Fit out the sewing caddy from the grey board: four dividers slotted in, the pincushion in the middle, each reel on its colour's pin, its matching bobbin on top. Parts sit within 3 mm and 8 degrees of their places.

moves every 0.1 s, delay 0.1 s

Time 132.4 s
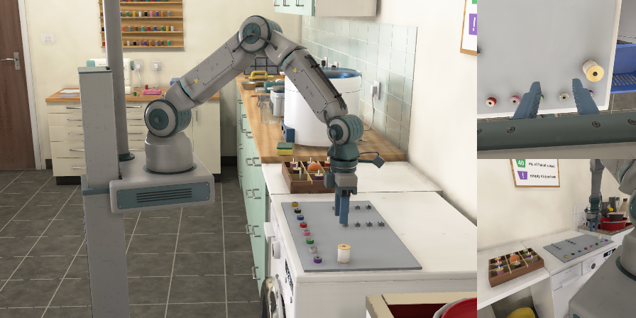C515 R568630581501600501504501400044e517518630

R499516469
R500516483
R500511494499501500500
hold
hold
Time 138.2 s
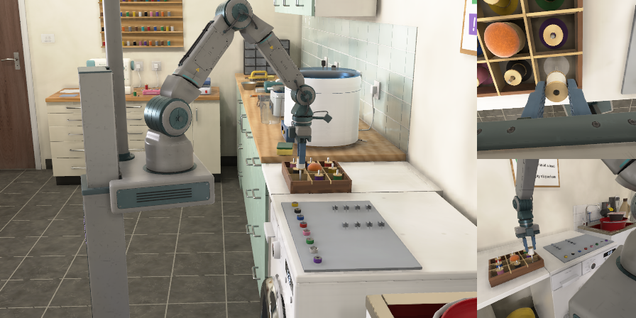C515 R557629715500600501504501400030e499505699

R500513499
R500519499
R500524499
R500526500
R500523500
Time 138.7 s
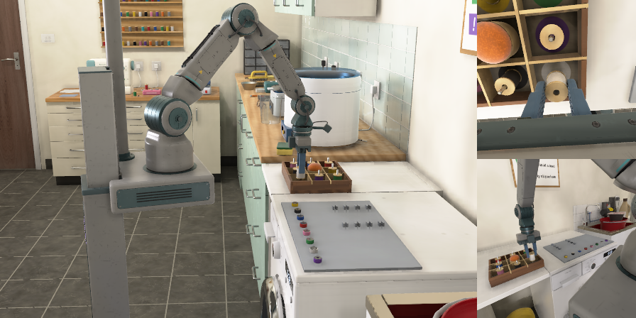C515 R557639715500600501503501400030e504509701

R500517500
R500511500
hold
hold
R500502500500500500510
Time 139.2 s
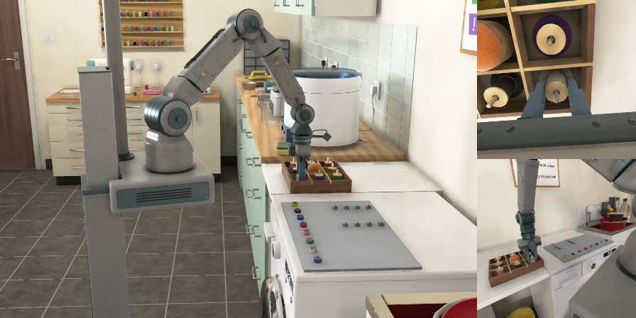C515 R557645715500600501504501400030e508513703

hold
hold
hold
hold
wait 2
R500489500
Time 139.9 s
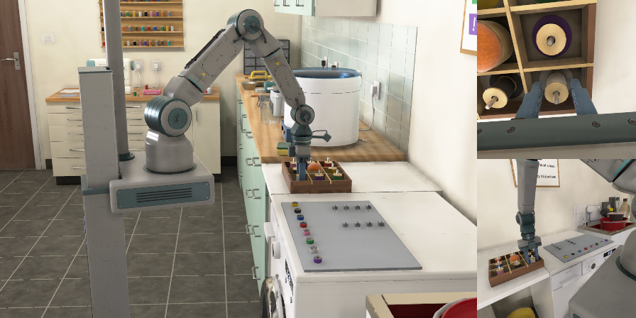C515 R557645715500600501504501400040e508514703

R500476498
R498466488
R495465475
R492476460
R489490449500500500495
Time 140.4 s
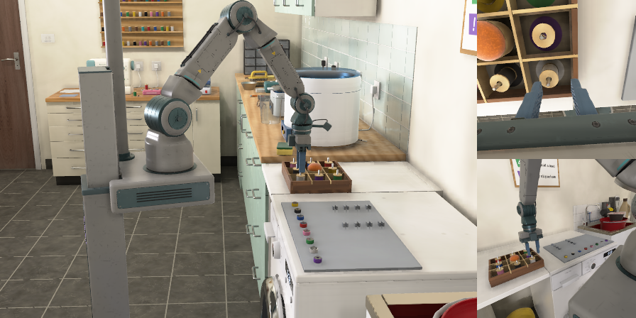C515 R556633710500600501504501400040e502506698

R488498443
R489500442
R489503444
R489508448
R491517456499501500500
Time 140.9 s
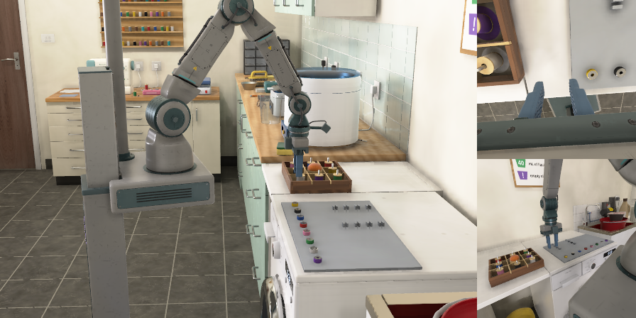C515 R551631682501600501504501400035e501499682

R493525465
R496527480
R498522491
R499513498
hold
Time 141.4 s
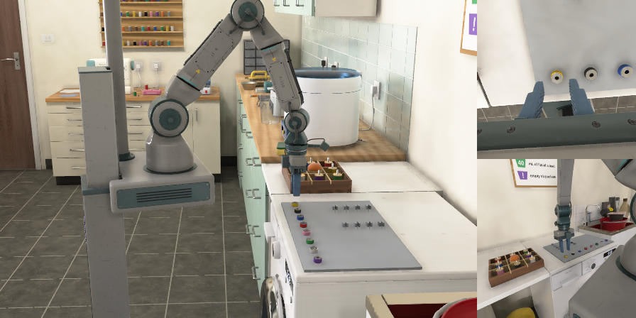C515 R548642667501600500503500400035e509504673

hold
hold
R501508500
R501516500
R500519500
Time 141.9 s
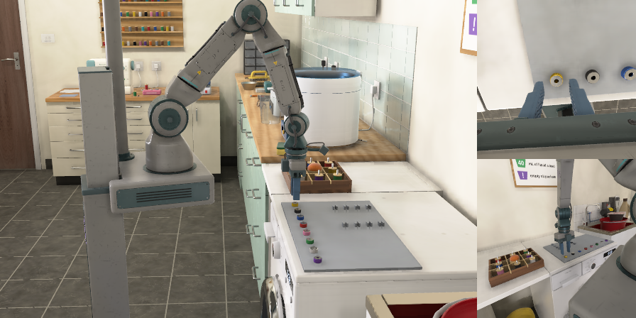C515 R547645667501600500503500400035e511505673

R500516500
R500509500
hold
R500500500
R500500500500500500465
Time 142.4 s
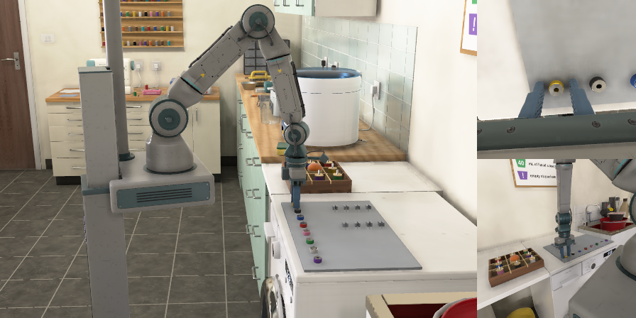C515 R548651667501600500503500400035e516510672

R500500500
hold
hold
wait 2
R500490500
R500478501e484486507
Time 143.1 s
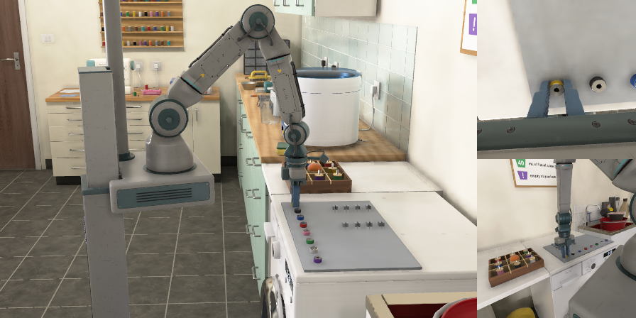C515 R548651667500600500503500400019e515509672

R502465504e474479511
R505459509e470478512
R512462519e474483516
R518471531e483492520
R524484540e495502524
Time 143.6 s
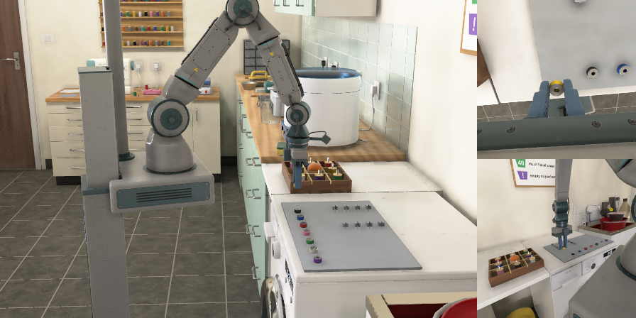C515 R550634670501600500503500400019e504500677

R527493544e504510525
R528499546e508514525
R528500547e510516525
R528500547e510517525
R528500547e510519524
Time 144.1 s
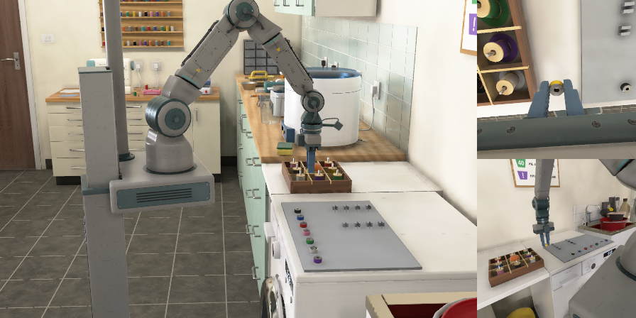C515 R563630693500600500503500400019e505505690

R528501546e510521523
R528500546e511522523
R528500546
R528501546
R526503544
